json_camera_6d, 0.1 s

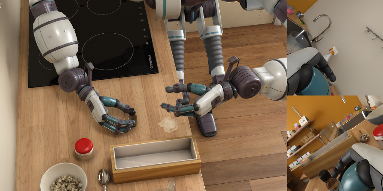R -49 79 1701, 94 26 22, -7 77 -63, 26, tips 21 34 153, 30 82 155, 6 81 154. L 80 8 1506, -96 -11 26, 25 -76 60, 26, tips 21 -26 154, 22 -91 154, 9 -54 93. Camera 1418, -2 -62 -78
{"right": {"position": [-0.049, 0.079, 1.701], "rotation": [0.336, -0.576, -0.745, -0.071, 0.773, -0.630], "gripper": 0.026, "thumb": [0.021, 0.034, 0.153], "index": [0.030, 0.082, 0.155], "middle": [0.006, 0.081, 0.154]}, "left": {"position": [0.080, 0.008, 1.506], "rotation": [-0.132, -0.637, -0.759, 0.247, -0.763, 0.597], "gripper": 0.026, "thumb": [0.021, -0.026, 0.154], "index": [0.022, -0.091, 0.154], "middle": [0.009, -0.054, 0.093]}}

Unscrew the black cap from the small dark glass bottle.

{"right": {"position": [-0.049, 0.080, 1.702], "rotation": [0.336, -0.577, -0.745, -0.071, 0.773, -0.630], "gripper": 0.027, "thumb": [0.021, 0.033, 0.153], "index": [0.030, 0.083, 0.155], "middle": [0.006, 0.081, 0.154]}, "left": {"position": [0.080, 0.008, 1.506], "rotation": [-0.133, -0.637, -0.760, 0.247, -0.763, 0.597], "gripper": 0.027, "thumb": [0.021, -0.026, 0.154], "index": [0.022, -0.091, 0.154], "middle": [0.009, -0.054, 0.093]}}
